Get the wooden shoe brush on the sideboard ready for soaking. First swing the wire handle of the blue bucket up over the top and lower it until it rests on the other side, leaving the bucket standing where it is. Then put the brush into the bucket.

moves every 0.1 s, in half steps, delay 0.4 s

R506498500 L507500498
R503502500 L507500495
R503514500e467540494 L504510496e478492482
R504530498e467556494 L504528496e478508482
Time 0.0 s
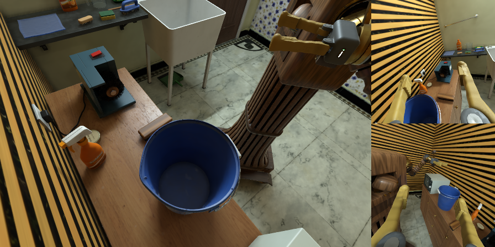C555 R549552461519507402402508481100e603500522 L549546343410510542543503590100e652595301

R506548500e467572494 L504546496e480524484
R506560500e464582494 L506560497e485534486
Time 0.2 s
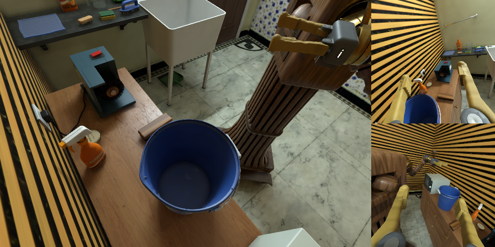C555 R549552461519507402402508481100e603500522 L549546343410510542543503590100e652595301

R504560501e464582494 L506560497e485536486
R503558500e466580493 L506556497e482532484
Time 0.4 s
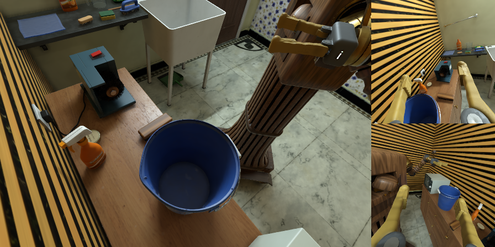C555 R549553461519507402402508481100e603500522 L549547342410510542543503590100e652595301

R503552500e469578493 L506550497e479530481
R504554498e470580494 L506552497e479532481
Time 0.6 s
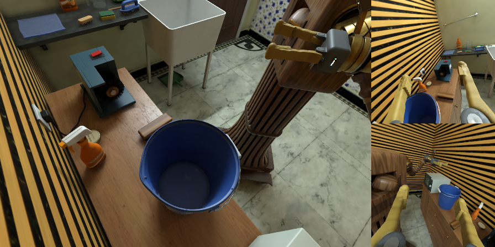C555 R549557461519507402402508481100e603504522 L549551342410510542543503590100e652599301

R504554498e470580494 L506552497e478534482
R504554501e470580494 L506552497e480534484
